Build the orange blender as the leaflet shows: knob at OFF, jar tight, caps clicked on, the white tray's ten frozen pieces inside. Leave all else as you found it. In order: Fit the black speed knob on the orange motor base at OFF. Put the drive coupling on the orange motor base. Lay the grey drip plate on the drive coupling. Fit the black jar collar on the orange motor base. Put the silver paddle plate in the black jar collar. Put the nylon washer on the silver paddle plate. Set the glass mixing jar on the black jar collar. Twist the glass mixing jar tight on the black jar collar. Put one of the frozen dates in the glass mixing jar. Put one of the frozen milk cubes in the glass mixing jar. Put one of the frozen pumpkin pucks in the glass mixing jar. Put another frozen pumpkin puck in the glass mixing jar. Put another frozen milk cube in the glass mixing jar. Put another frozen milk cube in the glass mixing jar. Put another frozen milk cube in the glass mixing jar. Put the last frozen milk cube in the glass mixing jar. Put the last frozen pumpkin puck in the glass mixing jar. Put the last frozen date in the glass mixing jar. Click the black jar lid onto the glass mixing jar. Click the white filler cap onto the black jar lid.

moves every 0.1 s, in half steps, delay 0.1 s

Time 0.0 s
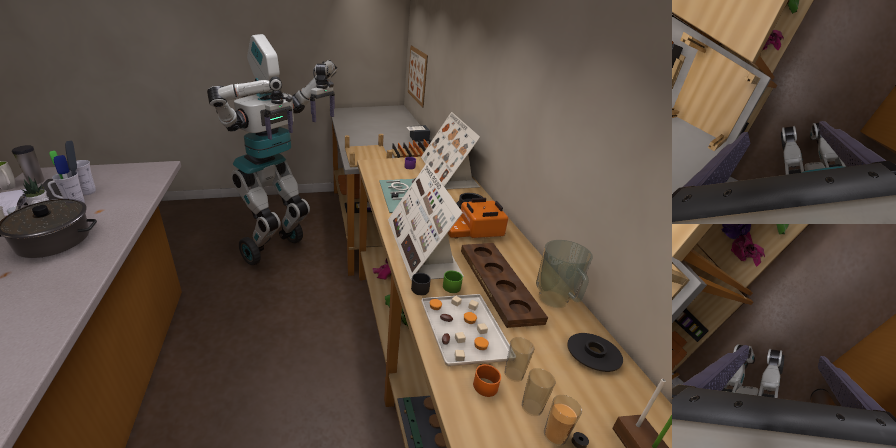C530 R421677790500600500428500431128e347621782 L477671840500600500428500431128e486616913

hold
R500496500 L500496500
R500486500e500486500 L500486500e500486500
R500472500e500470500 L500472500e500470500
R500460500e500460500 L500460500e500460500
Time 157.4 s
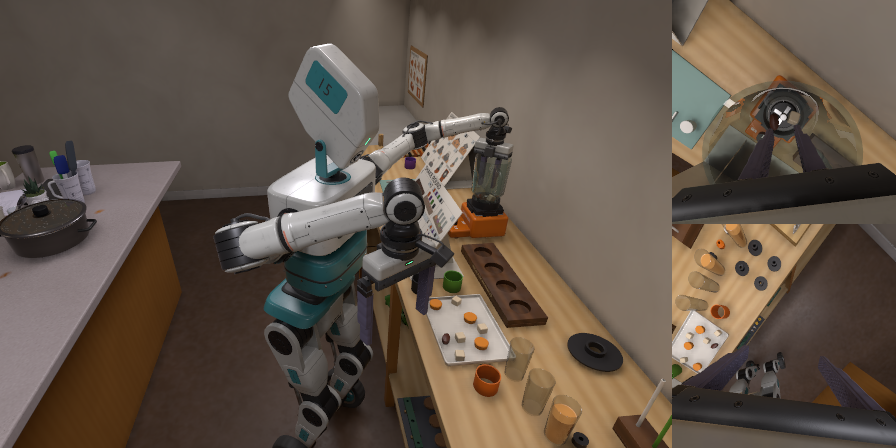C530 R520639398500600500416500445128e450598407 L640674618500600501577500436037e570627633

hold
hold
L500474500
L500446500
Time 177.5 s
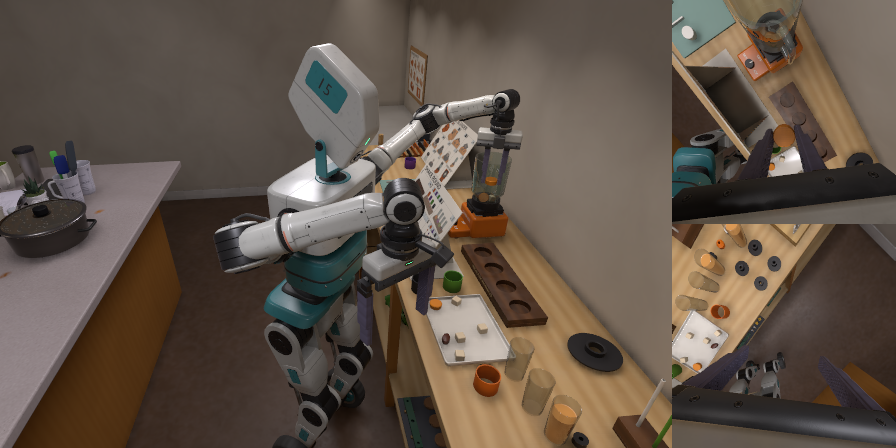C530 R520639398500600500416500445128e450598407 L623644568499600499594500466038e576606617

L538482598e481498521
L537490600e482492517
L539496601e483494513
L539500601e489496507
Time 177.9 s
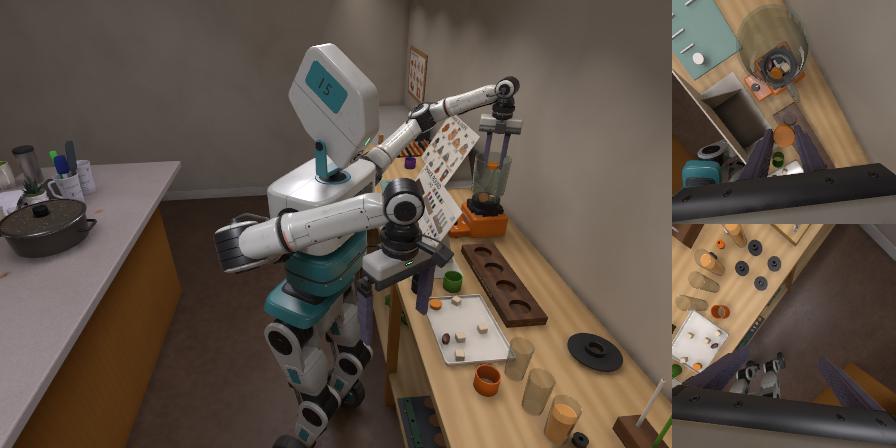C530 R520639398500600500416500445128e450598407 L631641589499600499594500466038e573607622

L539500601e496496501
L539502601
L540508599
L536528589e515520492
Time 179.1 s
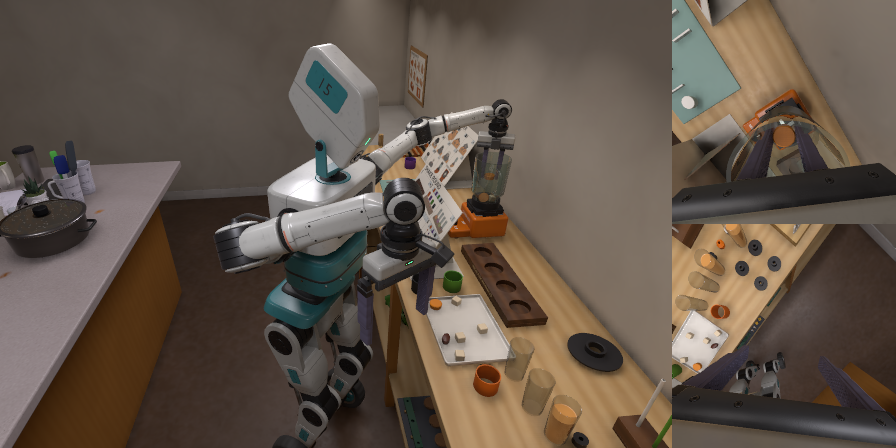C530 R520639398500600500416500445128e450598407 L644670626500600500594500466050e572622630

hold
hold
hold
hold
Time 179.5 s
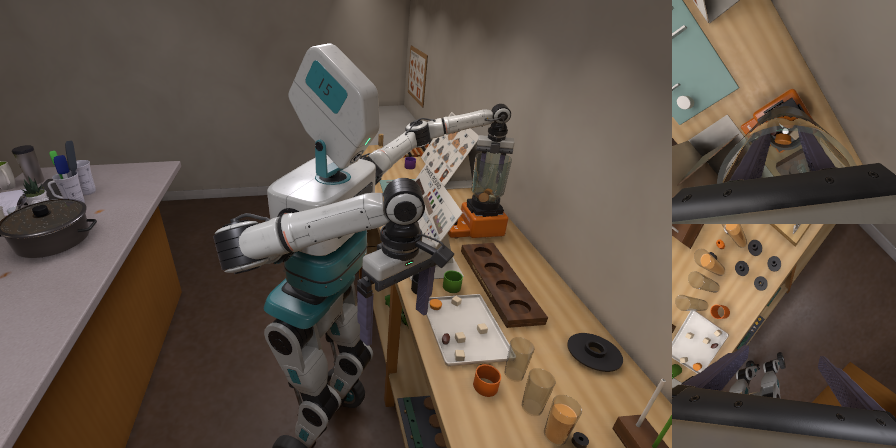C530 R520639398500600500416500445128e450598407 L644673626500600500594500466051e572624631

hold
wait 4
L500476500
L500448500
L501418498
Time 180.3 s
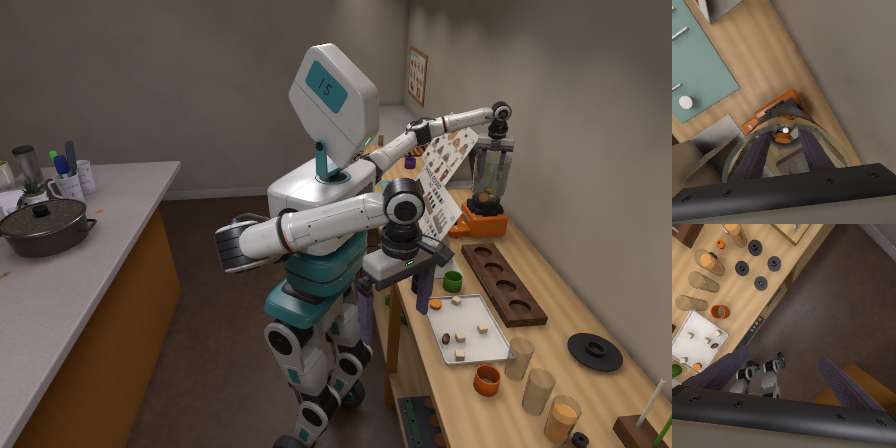C530 R520639398500600500416500445128e450598407 L644671626500600500594500466051e572623630

L499402496
L495398482
L491408463500498500500
L480432437500494500500e493452481
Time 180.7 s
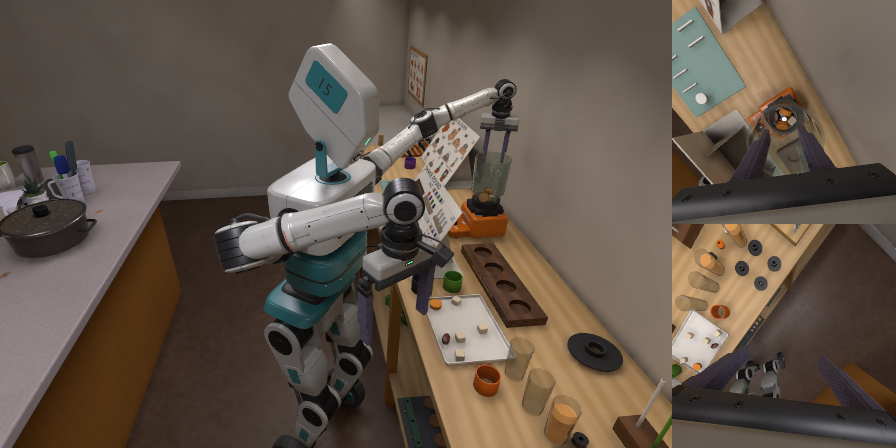C530 R520639398500600500416500445128e450598407 L644648623500600500594500466051e575613623

L473460414500492500497e482462498
L468484404499490502500
L470500398499490502500
L470514398497492501500
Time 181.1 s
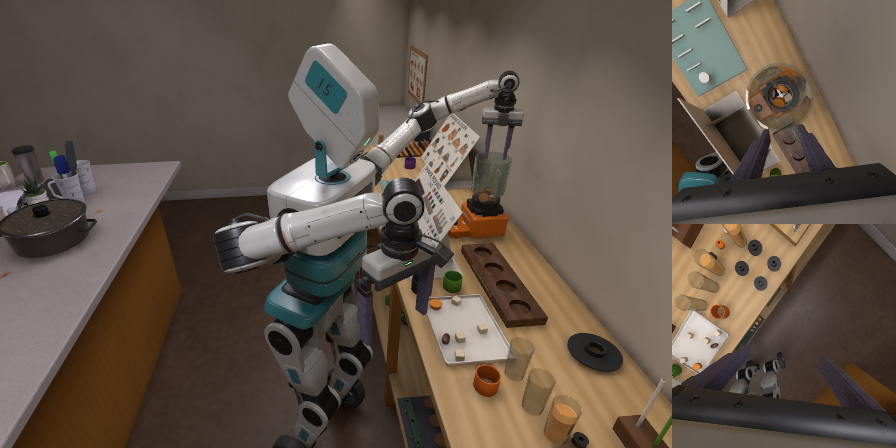C530 R520639398500600500416500445128e450598407 L638641604500600501596500472050e573606621

L470524398497492501500
L469532400497490501500
L470540402497490501500
L474550405497492501500
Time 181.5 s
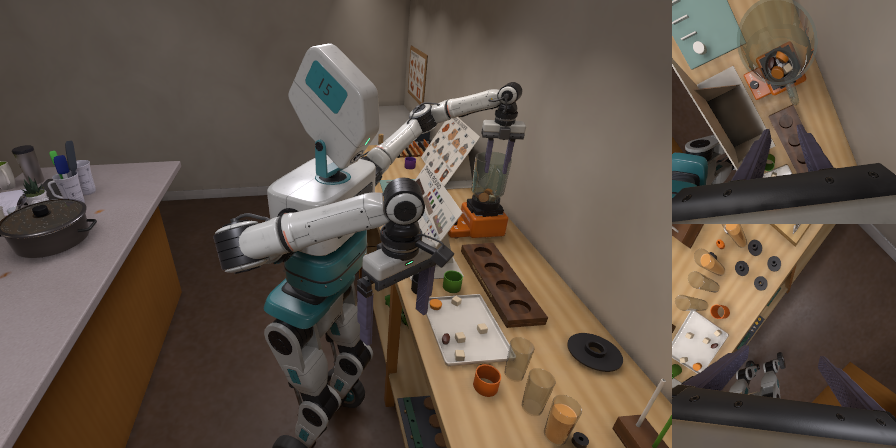C530 R520639398500600500416500445128e450598407 L631646582500600501598500479048e573607621

L475556408498492499497
L474558410498490499497
L474560412497490501500
L474560412497492501500
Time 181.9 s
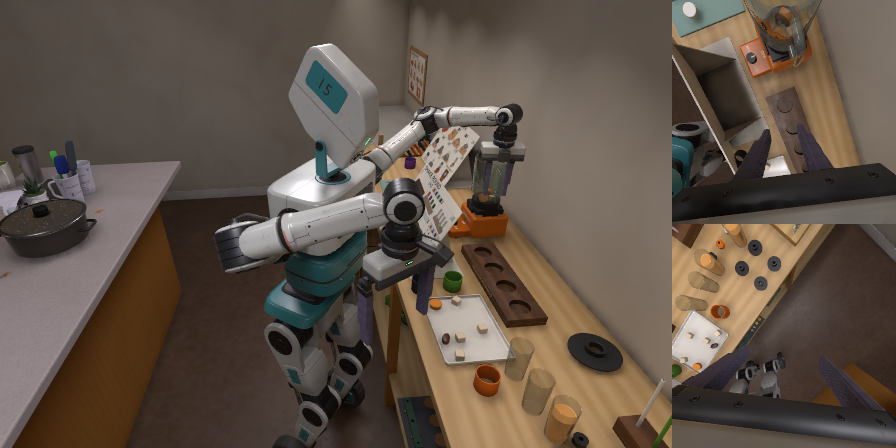C530 R520639398500600500416500445128e450598407 L626656565500600501599500485048e576607618

L474560410498492499500
L474558410498492499500
L474558412497492501500e527508456
L474558412497492501500e527508450
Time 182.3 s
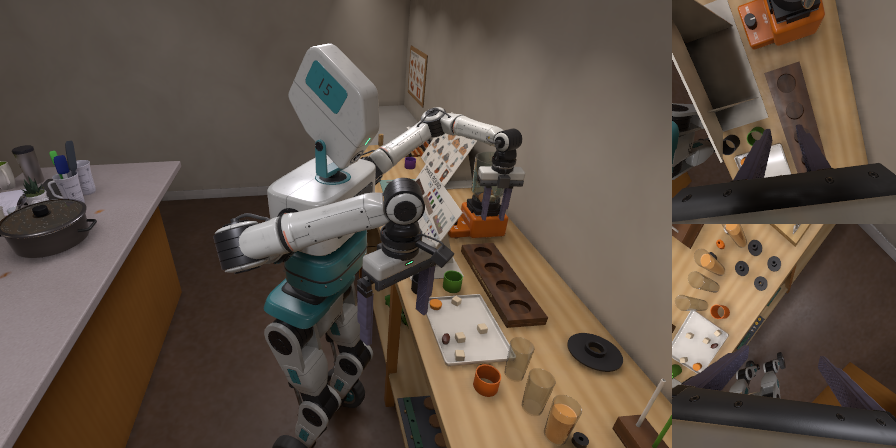C530 R520639398500600500416500445128e450598407 L620670543500600501600500492045e581607609

L474556410498492499497e523498442
L472552409498492499497
L472552409498490499497
L473550407498490499500
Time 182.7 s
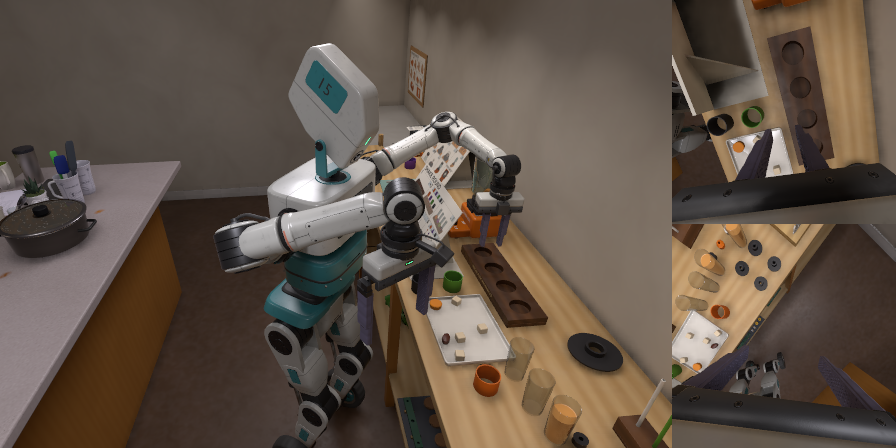C530 R520639398500600500416500445128e450598407 L615681526500600501600500497042e587607595

L473548407498492499500
L473546407498492499500
L473544407498492499500e505510413
L471542407498492499500e499512411
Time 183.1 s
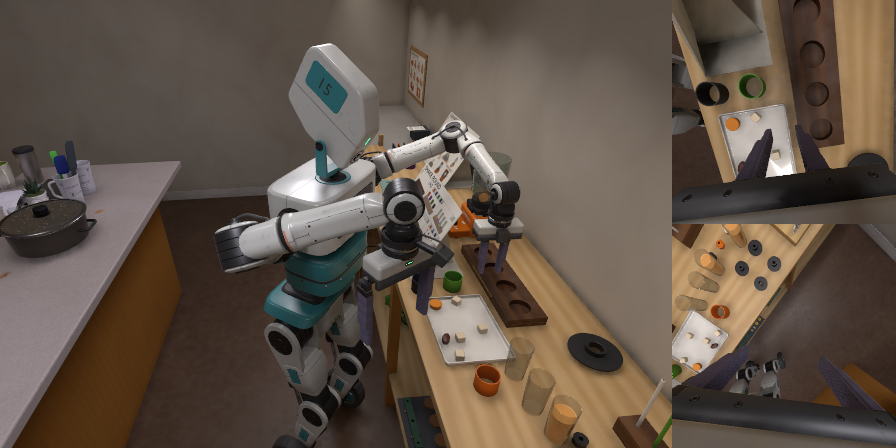C530 R520639398500600500416500445128e450598407 L609692506500600501600500505042e591609577

L471542407498492499500e495520410
L472542405498492499500e490526406
L474544412498492499500
L483546442498494499500
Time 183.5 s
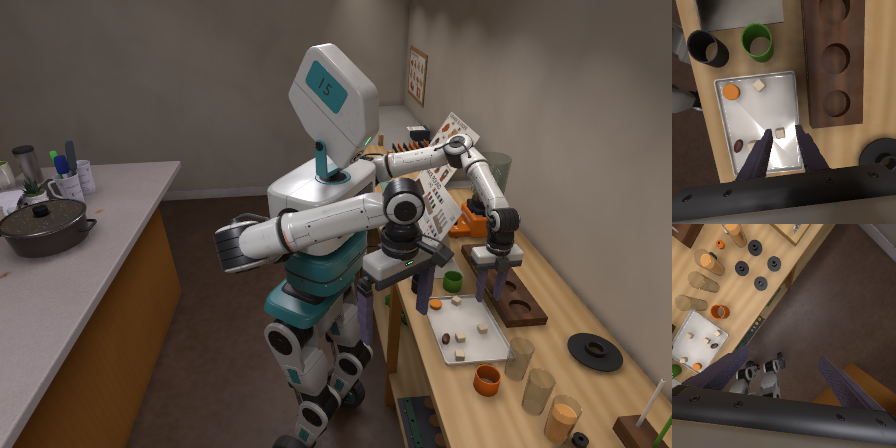C530 R520639398500600500416500445128e450598407 L602702483500600501599500512042e590613556

L493544475
L500526494
L501508498
hold
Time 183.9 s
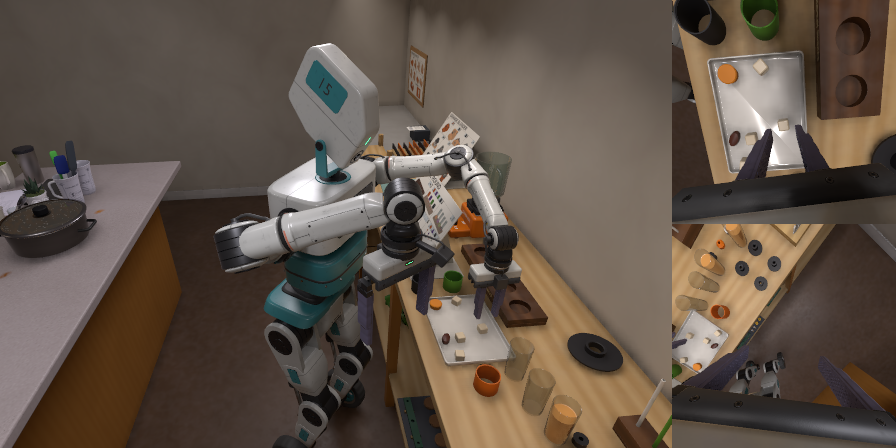C530 R520639398500600500416500445128e450598407 L600710477500600500599500514042e588619547

hold
hold
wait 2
L500514500
L500528500500500500503
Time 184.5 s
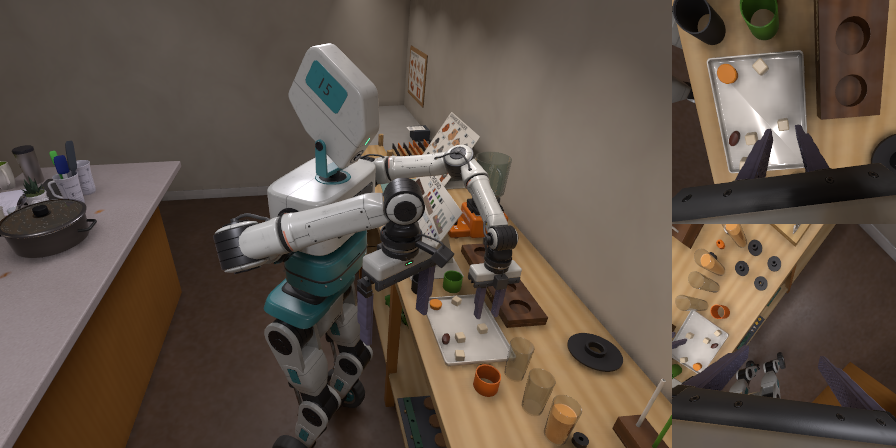C530 R520639398500600500416500445128e450598407 L600710477500600500599500514042e589619547

L499546502
L500552500
L498546499
L501532498498500499503
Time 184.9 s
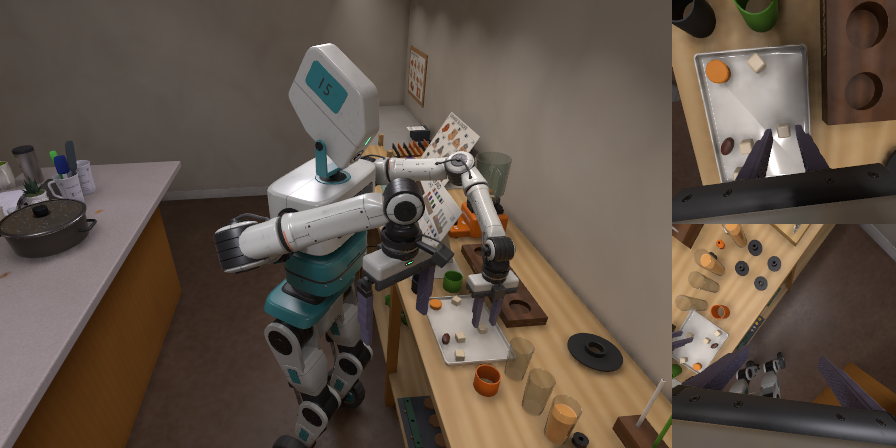C530 R520639398500600500416500445128e450598407 L600720477500600500599500513042e589623546

L500522500500500500503
L502516501500500500479
L500510500
L500504500
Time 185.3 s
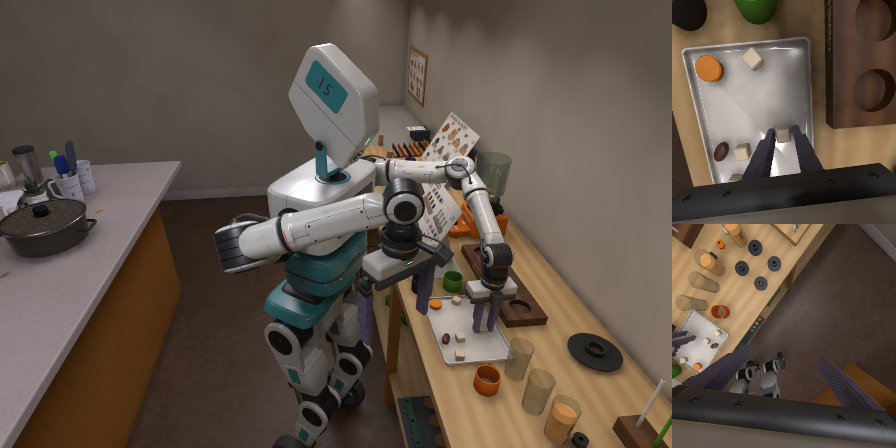C530 R520639398500600500416500445128e450598407 L600724477500600500599500513032e589627545

L500502500500500500494
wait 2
L499478502500500500507
L505456510
L524450537
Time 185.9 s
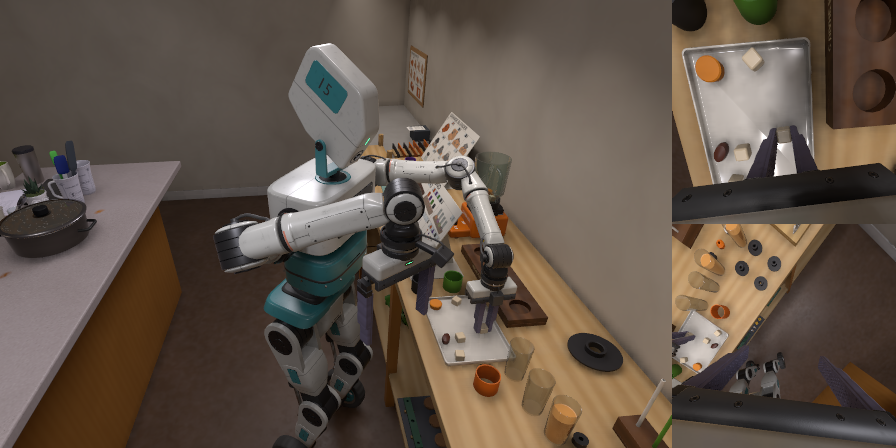C530 R520639398500600500416500445128e450598407 L600723477500600500599500513024e589626546

L539458567e515466566
L550466585e515470578
L552470588
L552472588
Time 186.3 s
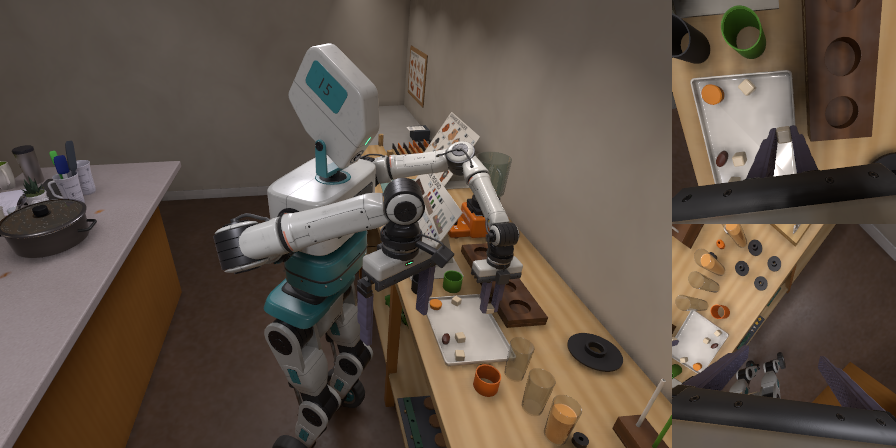C530 R520639398500600500416500445128e450598407 L608713490501600499599500513024e592619559

L552474588
L553474589
L552472588
L550468587e498506573
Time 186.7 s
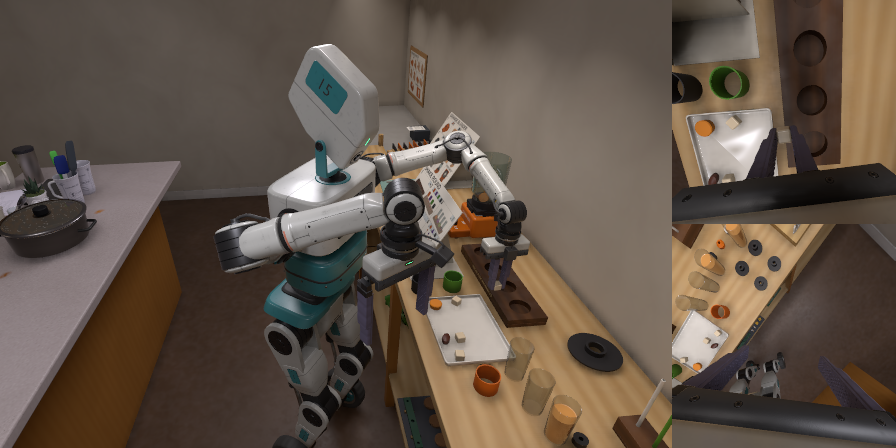C530 R520639398500600500416500445128e450598407 L619707509500600499599500513024e593617576

L550466587
L545460588
L542454585
L538448584
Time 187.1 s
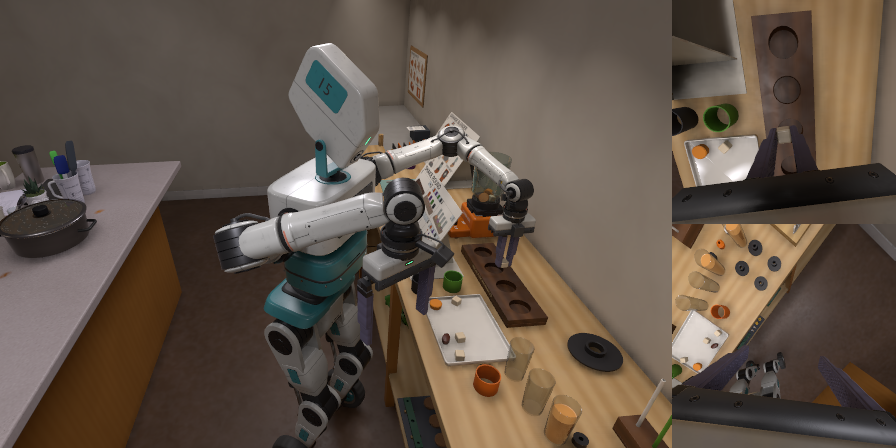C530 R520639398500600500416500445128e450598407 L630700529500600499599500513024e592617592

L534444582
L531438579
L526434578
L520428574
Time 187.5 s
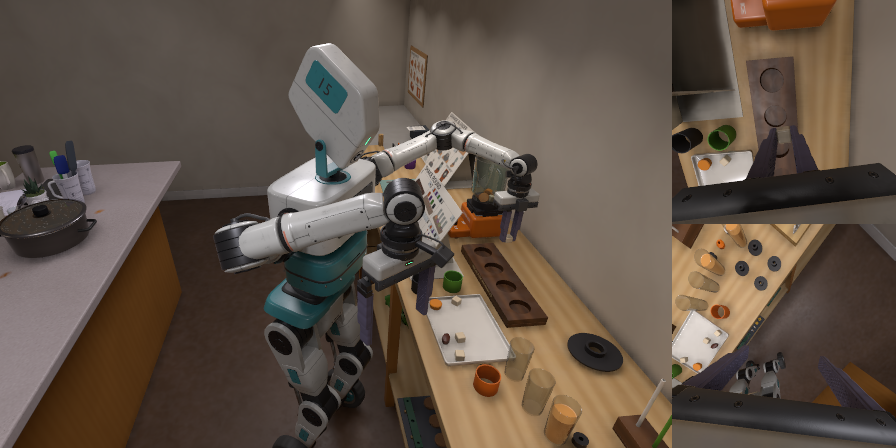C530 R520639398500600500416500445128e450598407 L637687547500600499599500513024e588616604

L517424571e482480524
L514420568e481478519
L510418566e485480514
L510418566e486480510
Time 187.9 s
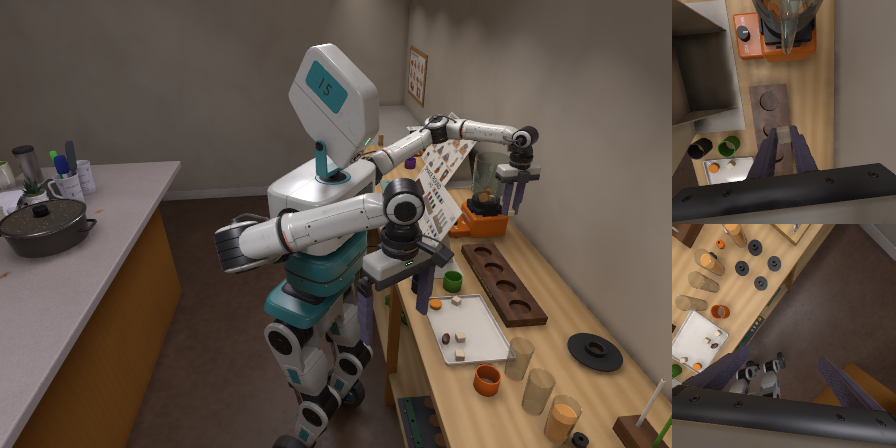C530 R520639398500600500416500445128e450598407 L641673561500600499599500513024e583613610

L511418564
L509418564
L509418564
L508418566
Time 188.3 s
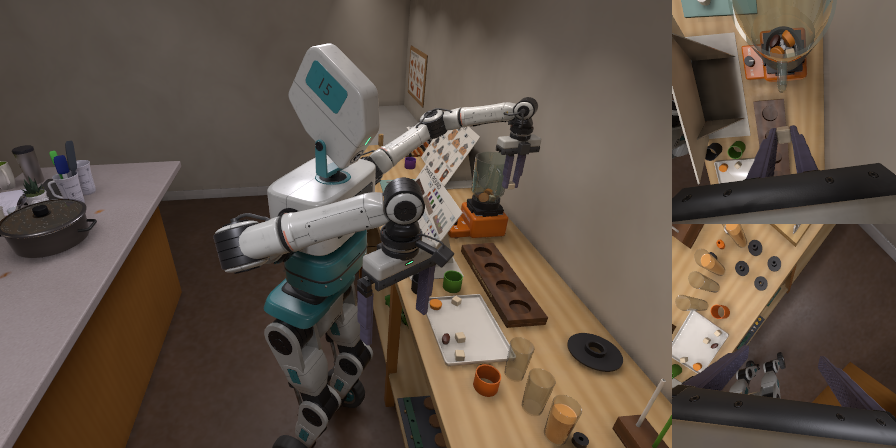C530 R520639398500600500416500445128e450598407 L643652577500600499599500513024e581609612

L509422570
L505442582e490466484
L502466591e484470497
L499500596e484492522
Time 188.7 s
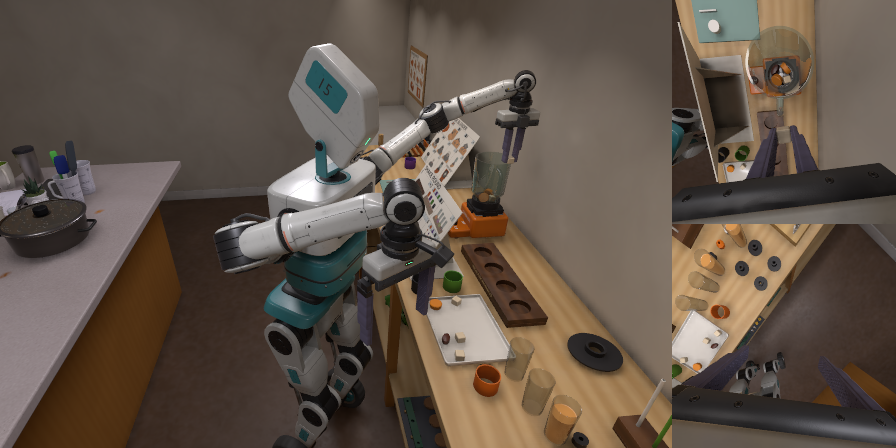C530 R520639398500600500416500445128e450598407 L645636593500600499599500513024e579602608

L497532596e487524546
L497558581e490546558
L497572560
L498580533
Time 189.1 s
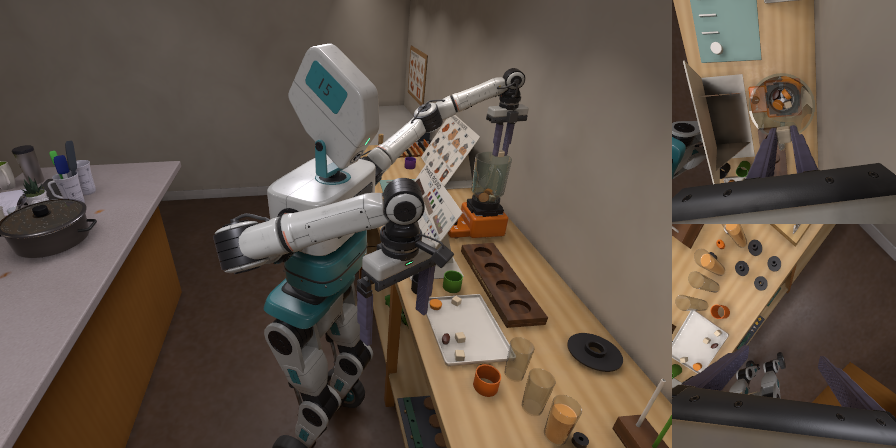C530 R520639398500600500416500445128e450598407 L644641613500600499599500513024e576606617

L498586514
L499588504
L500586500500498500513
L500572500
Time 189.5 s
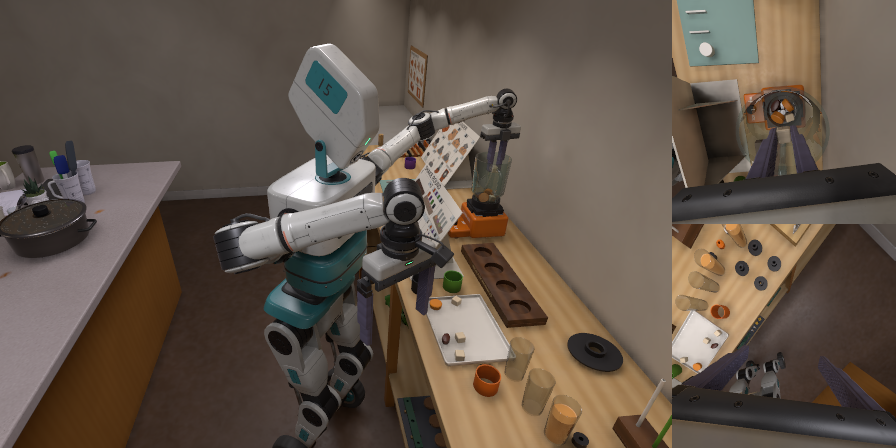C530 R520639398500600500416500445128e450598407 L644660618500600500599500513024e573617627

L500554500
L500528500
hold
hold
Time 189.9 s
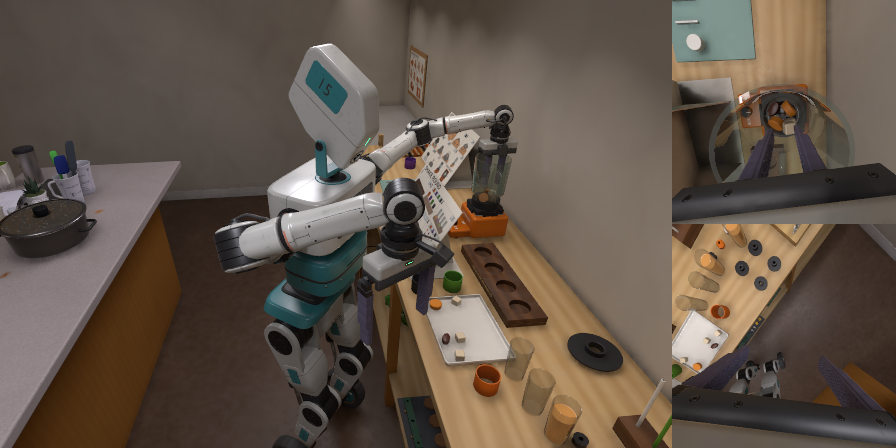C530 R520639398500600500416500445128e450598407 L644672618500600500599500514037e572623630

L500500500
hold
hold
L500476500
L500450500
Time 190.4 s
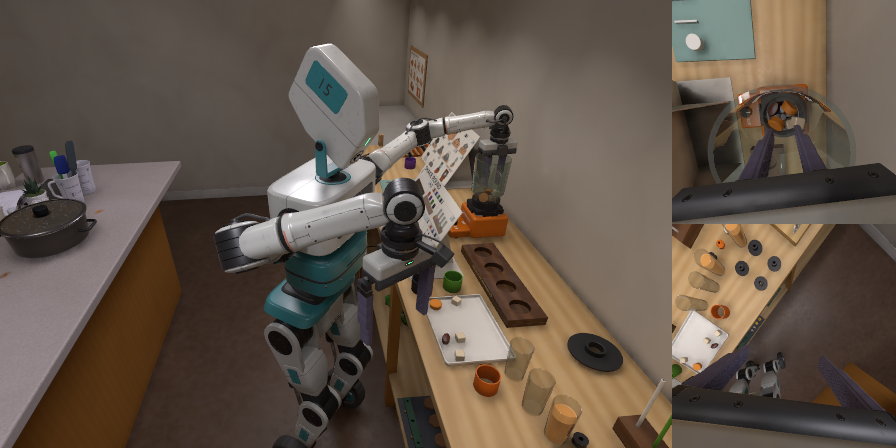C530 R520639398500600500416500445128e450598407 L644672618500600500599500514037e572623630

L501422498
L499406497
L494400486
L488406471
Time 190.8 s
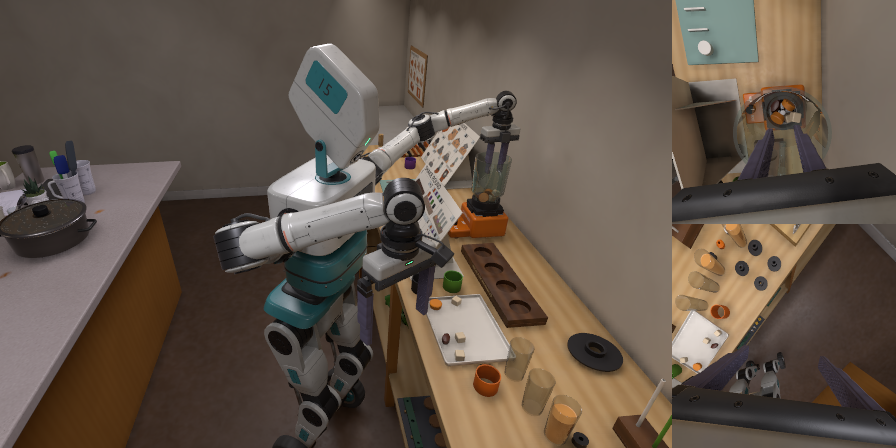C530 R520639398500600500416500445128e450598407 L644657617500600500599500514037e574616626

L479420449500502500500e496444473
L470438429500504500500e485444482
L466456418e482458490
L464472411499502502503e490472491
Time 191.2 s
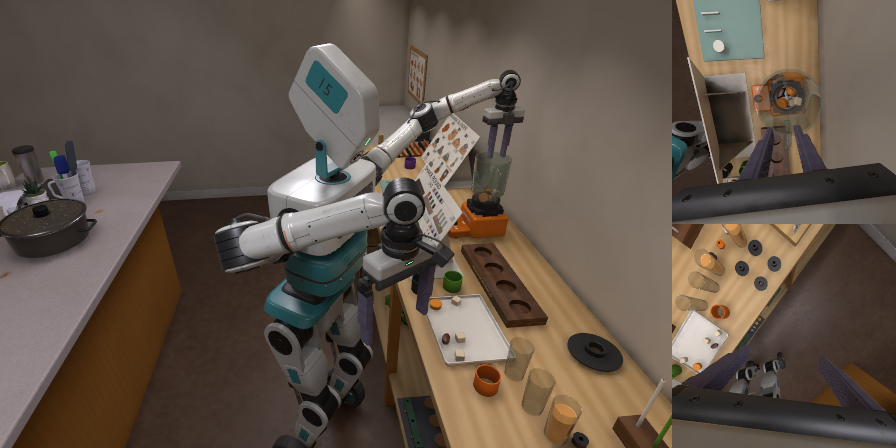C530 R520639398500600500416500445128e450598407 L639639607501600500599499513037e573605620

L461484406499502502500e494482492
L460492403499504502500e501492490
L460502403e509502490
L462512404497502501500e514506490
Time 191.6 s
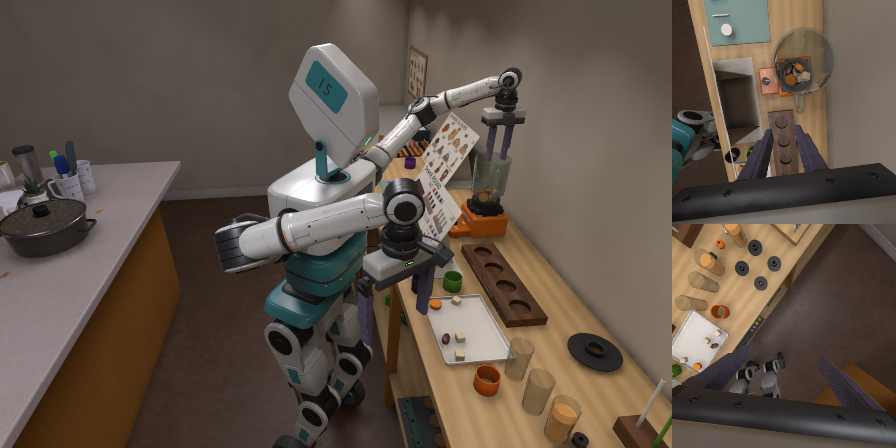C530 R520639398500600500416500445128e450598407 L631634587500600501599500511040e572600618

L463524406498502499500
L464534409498504499500
L465544413
L468554416497502501503
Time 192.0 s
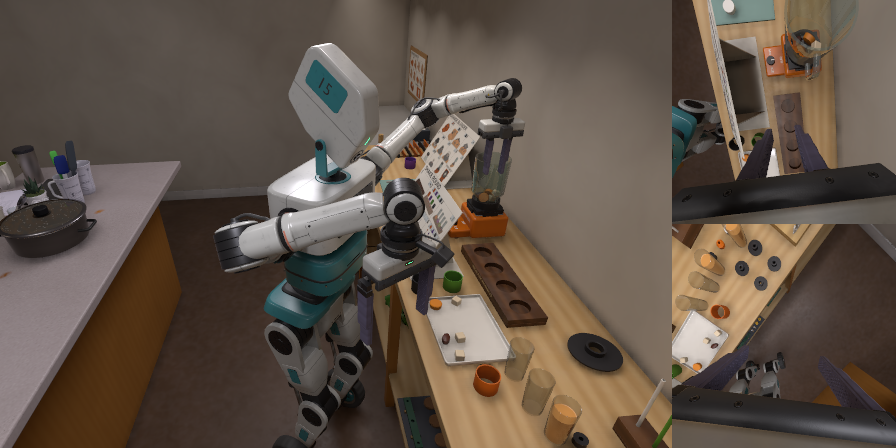C530 R520639398500600500416500445128e450598407 L624638569501600501600499509040e574600615

L469558419497502501500e511498478
L467558418497504501500
L467558418
L467560418497502501504
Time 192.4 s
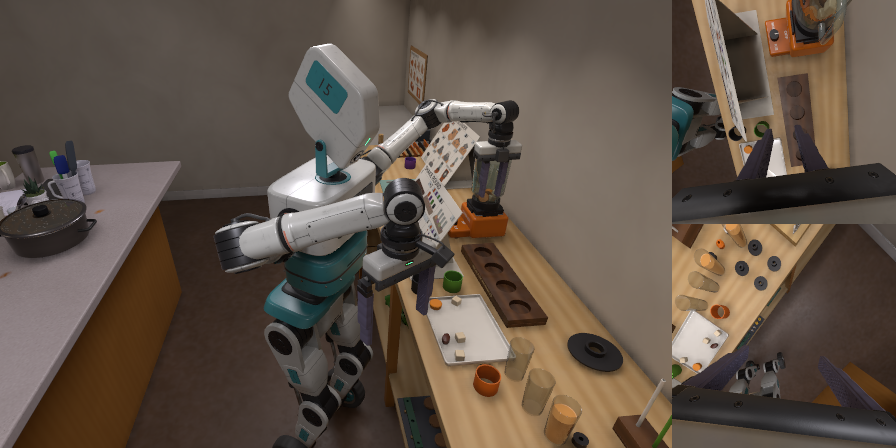C530 R520639398500600500416500445128e450598407 L615651548500600501600500507040e577600610

L469560421498502499500
L469558421498502499500e516492450
L469556421498504499500e516492444
L467556418e517496440
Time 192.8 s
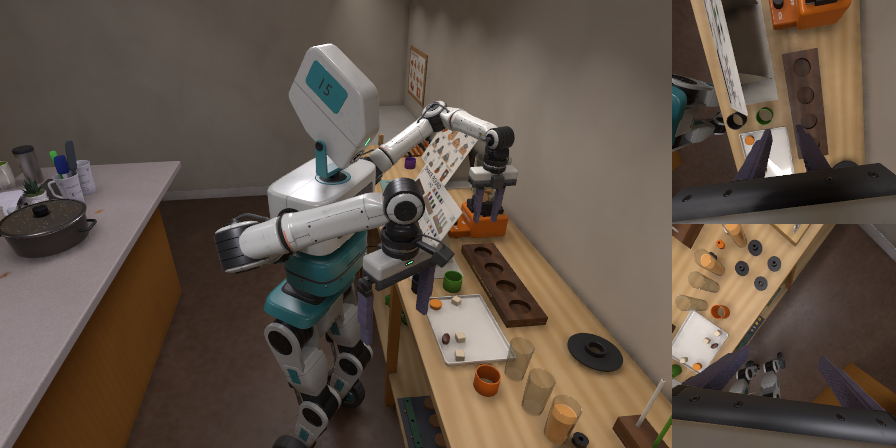C530 R520639398500600500416500445128e450598407 L608664531500600501600500505044e581599600

L467556418497502501500e519500435
L467554418497502501503e516502430
L467552418498504499500
L466550418
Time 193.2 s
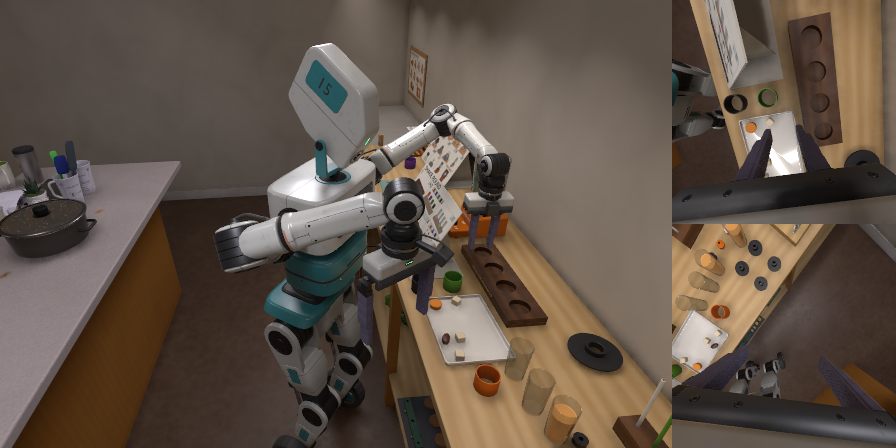C530 R520639398500600500416500445128e450598407 L601676513500600500600500503044e585598585

L464548415498502499500
L465546413498502499503
L467544414500504500500e495516410
L466540411e489518410
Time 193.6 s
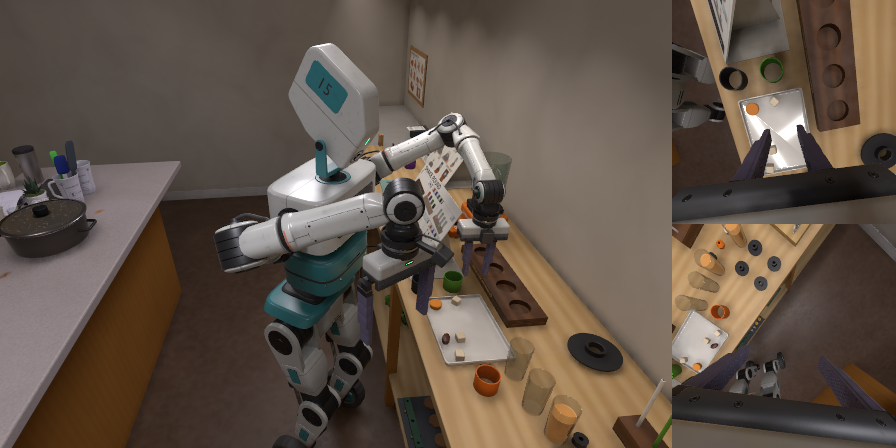C530 R520639398500600500416500445128e450598407 L593687494500600500600500501047e586601566

L464538411498502499500e486524414
L464536411497502501500e481528416
L464536411498504499500
L464536411
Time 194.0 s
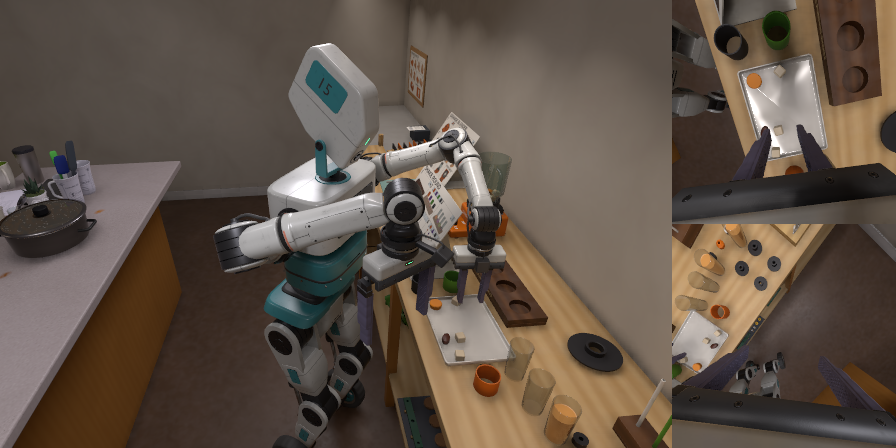C530 R520639398500600500416500445128e450598407 L585696474499600501600501499047e583606546

L464536411498502499500
L468538416498502499500
L480542445498502499500
L493542477
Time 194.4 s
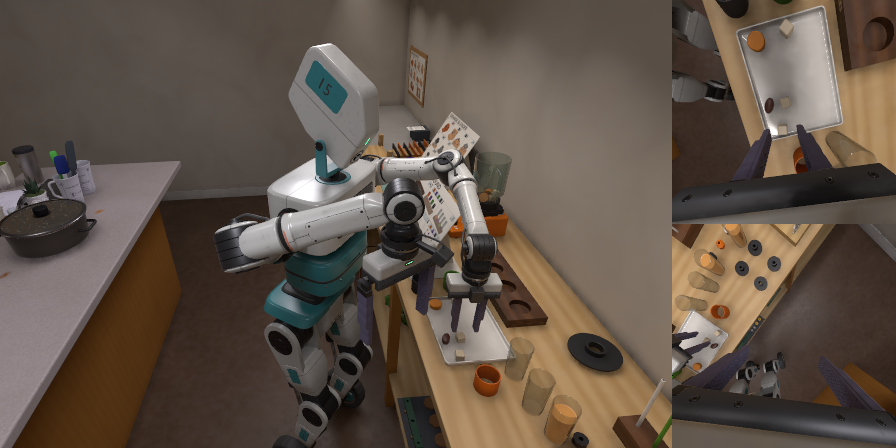C530 R520639398500600500416500445128e450598407 L578703457499600501600501497047e575616527

L502526494
hold
hold
hold
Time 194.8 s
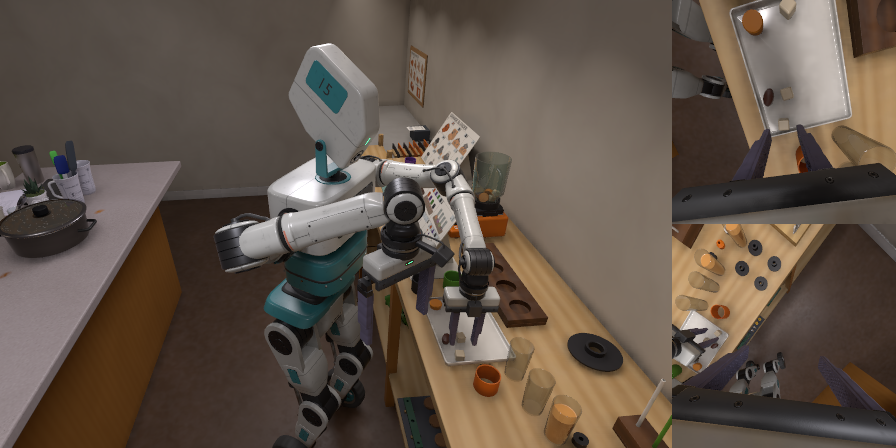C530 R520639398500600500416500445128e450598407 L576710452500600500600500497047e574621524

L500500500
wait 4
L499500502
hold
L500500500
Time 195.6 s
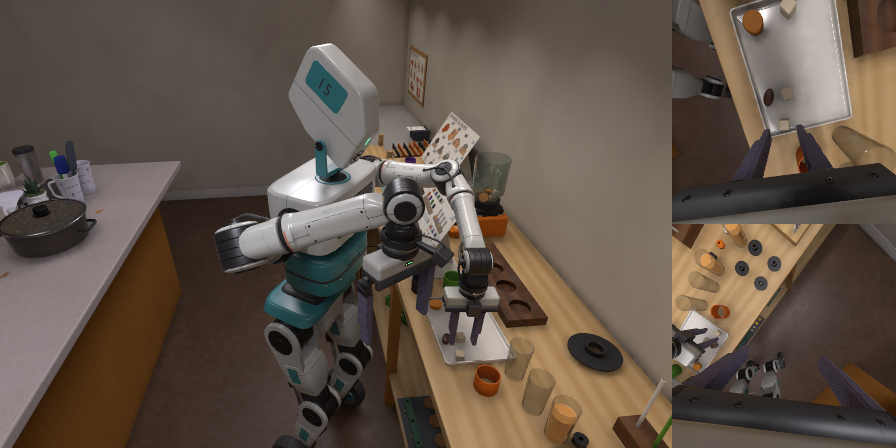C530 R520639398500600500416500445128e450598407 L576710452500600500600500497047e574620524

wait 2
L500514500
L500528500500500500497
L500544500
L503552499
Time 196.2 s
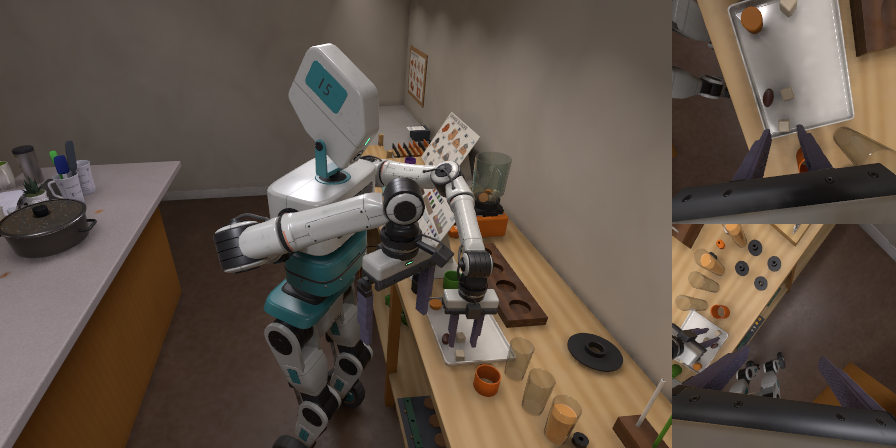C530 R520639398500600500416500445128e450598407 L576712452500600500600500497047e574622524

L503546499
L500532500
L500522500
L500516500500500500476
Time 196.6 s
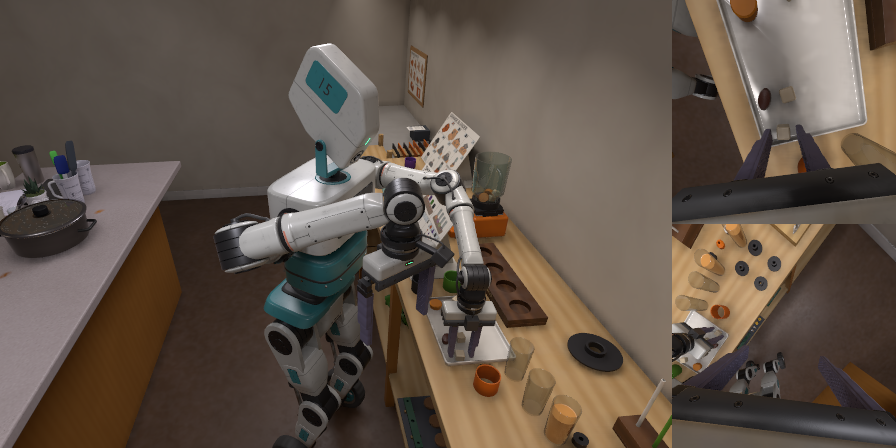C530 R520639398500600500416500445128e450598407 L577722452500600500600500497044e574628522

L500510500
L500506500
hold
L500506500500500500495
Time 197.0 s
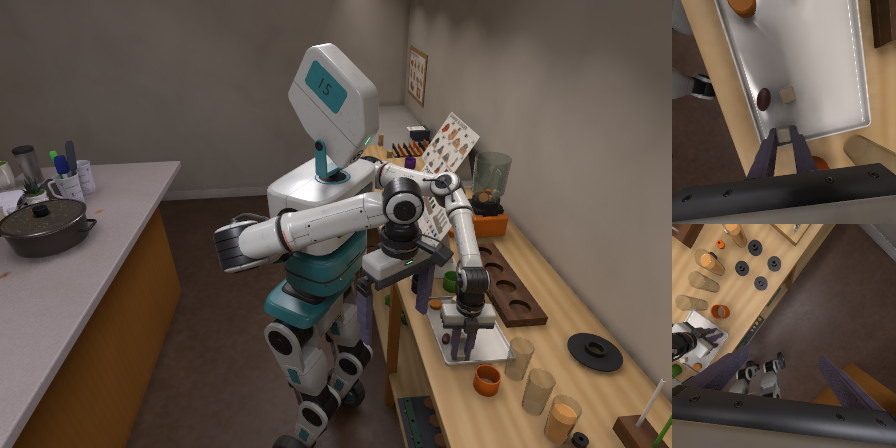C530 R520639398500600500416500445128e450598407 L577724452500600500600500497024e574629522

hold
hold
L501480503502500501507
L503458509
L517446539
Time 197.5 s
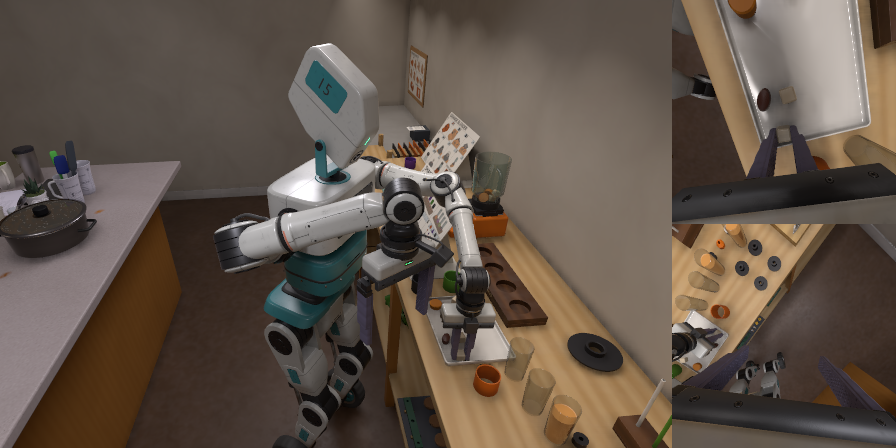C530 R520639398500600500416500445128e450598407 L577724452500600500600500497024e574628522

L529448572e539436569
L536454591
L536460596
L537462594
